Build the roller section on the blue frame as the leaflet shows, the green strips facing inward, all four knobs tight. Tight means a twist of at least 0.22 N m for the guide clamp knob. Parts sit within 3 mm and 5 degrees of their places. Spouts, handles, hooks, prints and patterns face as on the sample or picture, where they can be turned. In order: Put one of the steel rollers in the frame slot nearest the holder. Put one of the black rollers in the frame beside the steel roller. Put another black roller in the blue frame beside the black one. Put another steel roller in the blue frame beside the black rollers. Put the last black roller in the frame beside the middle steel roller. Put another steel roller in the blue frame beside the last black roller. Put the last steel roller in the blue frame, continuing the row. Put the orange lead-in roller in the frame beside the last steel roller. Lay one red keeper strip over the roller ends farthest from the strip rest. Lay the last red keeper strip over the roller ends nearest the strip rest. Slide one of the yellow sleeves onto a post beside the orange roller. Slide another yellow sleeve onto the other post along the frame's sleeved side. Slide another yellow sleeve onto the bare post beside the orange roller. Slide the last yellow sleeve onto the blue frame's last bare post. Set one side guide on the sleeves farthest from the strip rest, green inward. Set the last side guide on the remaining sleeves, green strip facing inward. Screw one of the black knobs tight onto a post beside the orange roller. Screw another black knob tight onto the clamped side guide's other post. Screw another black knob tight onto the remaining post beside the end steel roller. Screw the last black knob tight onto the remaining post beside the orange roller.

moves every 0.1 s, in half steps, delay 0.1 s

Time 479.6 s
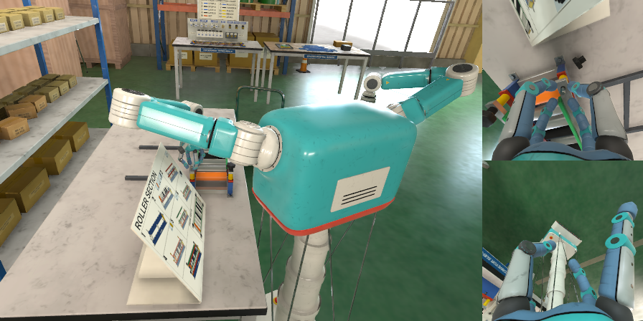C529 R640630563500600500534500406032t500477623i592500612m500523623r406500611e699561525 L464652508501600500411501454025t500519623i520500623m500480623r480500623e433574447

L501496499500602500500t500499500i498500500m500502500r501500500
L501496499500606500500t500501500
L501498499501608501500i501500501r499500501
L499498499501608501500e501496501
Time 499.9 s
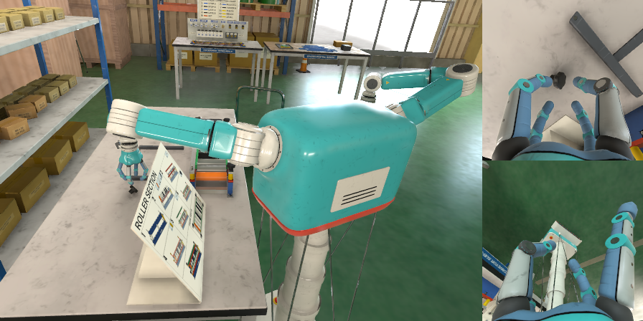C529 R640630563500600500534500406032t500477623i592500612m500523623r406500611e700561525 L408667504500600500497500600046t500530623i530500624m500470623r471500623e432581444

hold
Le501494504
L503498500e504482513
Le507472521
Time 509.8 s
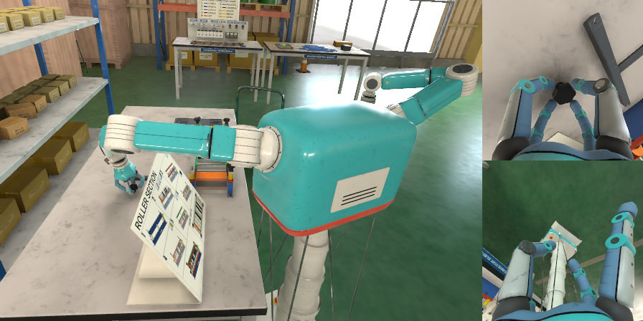C529 R640630563500600500534500406032t500477623i592500612m500523623r406500611e700561525 L406678503515596523479481596036t500527622i525500621m500477621r474500622e431590438

L499482496
L497470494
L496464493i501500501m500498501r499500501
L496462493t500502501i502500501m500497502r498500501
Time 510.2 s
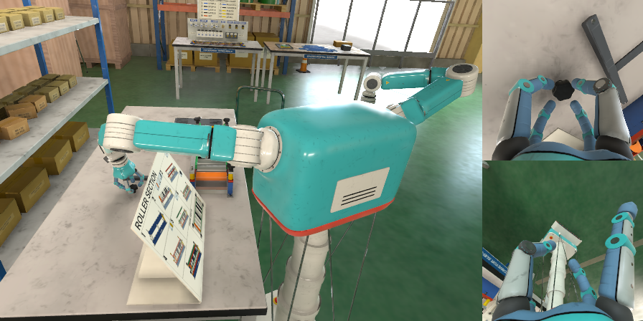C529 R640630563500600500534500406032t500477623i592500612m500523623r406500611e700561525 L405675502515596523479481596038t500527622i526500621m500475621r473500622e431588437

L496464493i503500501m500497502r498500501
L496468493t500502501m500497501
L499480496i502500501
Lr499500500
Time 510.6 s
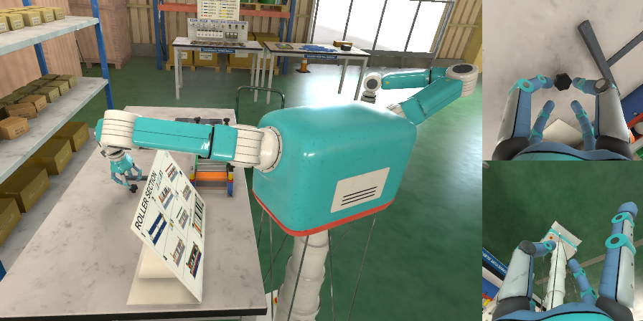C529 R640630563500600500534500406032t500477623i592500612m500523623r406500611e700561525 L404668501515596523479481596043t500529623i528500622m500472623r472500623e431584434

hold
Lr499500500
Lt500504500i504500500m500496500r495500500
L503498500494500503500t500505500
L504496504489500509500t500504500m500496500
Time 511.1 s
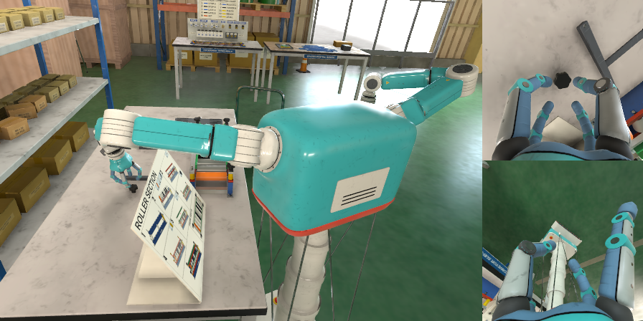C529 R640630563500600500534500406032t500477623i592500612m500523623r406500611e700561525 L404668501515596522479481596048t500531623i531500623m500469623r469500623e431584434

L507496507483500511500i502500500
L506494508480500514500e503484534
L504494507480500514500
L504494507482500513500
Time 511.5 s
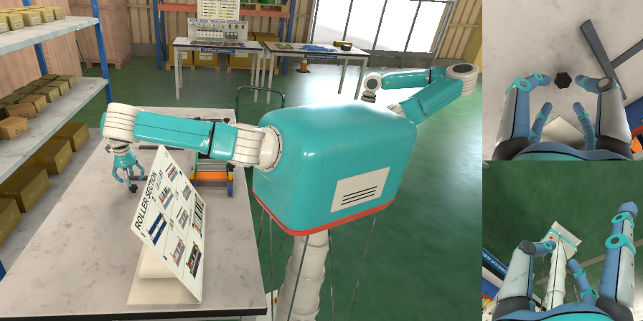C529 R640630563500600500534500406032t500477623i592500612m500523623r406500611e700561525 L405667502506599510480491598054t500534623i533500623m500466623r466500623e431582439

L506498503484500510500
L504496504490500507500
hold
L500498500499500501500
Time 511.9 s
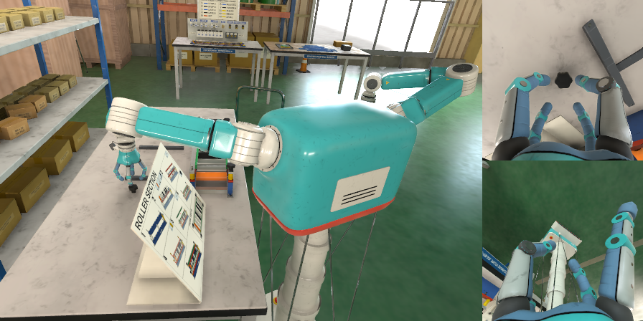C529 R640630563500600500534500406032t500477623i592500612m500523623r406500611e699561525 L406667503500600500481500598054t500534623i533500623m500466623r466500623e432580444

hold
hold
L501514499500496500500
L503530500500492500500
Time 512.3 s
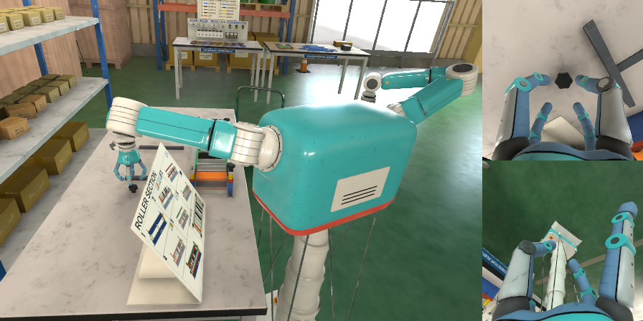C529 R640630563500600500534500406032t500477623i592500612m500523623r406500611e699561525 L406667503500600500480500598054t500534623i533500623m500466623r466500623e432580445

L500538500500492500500
L500536500500492500500
L501532499500494500500
L501526499500496500500
